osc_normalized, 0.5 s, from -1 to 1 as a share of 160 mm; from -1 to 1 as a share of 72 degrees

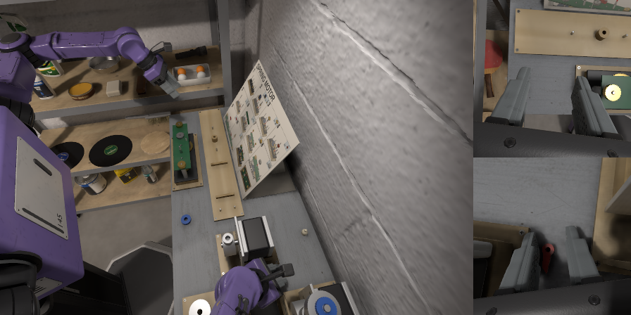R 523 -354 20, 59 -1 -81, -2 -100 0, 31. L 523 345 189, 45 -21 -87, -43 -90 0, 46. Base. Camera 374 -417 721, 29 54 -79, 87 -49 -2

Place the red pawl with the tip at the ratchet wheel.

[0.001, -0.001, 0.081, 0.000, 0.000, 0.000, 0.80, 0.000, 0.000, 0.000, 0.000, 0.000, 0.000, 0.02, 0.000, 0.000, 0.000]
